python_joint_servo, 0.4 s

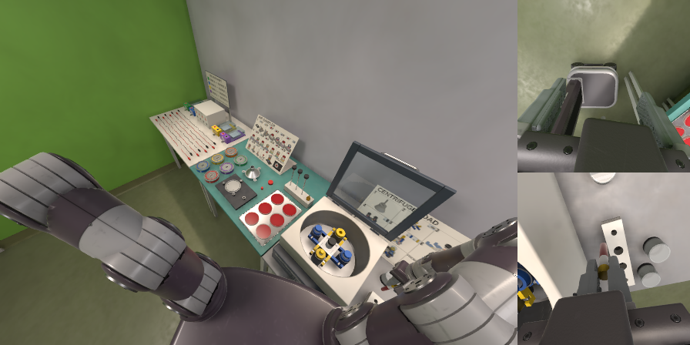R joints 48 22 40 104 -2 14 -8, 272 -422 990, 0 -1 -100, -62 -79 1, 15. L joints 82 13 27 119 0 21 -2, 101 484 1067, 0 1 -100, 98 -18 0, 94. Torso joints 854. Base. Camera 17 21 1730, 66 18 -73, 26 -97 0
right.servo_j([0.830, 0.378, 0.706, 1.813, -0.027, 0.243, -0.139])
right.gripper.move(0.015)
left.servo_j([1.431, 0.232, 0.470, 2.070, -0.004, 0.359, -0.035])
left.gripper.move(0.094)
torso.move(0.854)
base.move(0.000, 0.000, 0.000)

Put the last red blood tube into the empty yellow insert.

right.servo_j([0.648, 0.230, 0.582, 1.854, -0.005, 0.482, 0.039])
right.gripper.move(0.011)
left.servo_j([1.431, 0.232, 0.470, 2.069, -0.003, 0.360, -0.036])
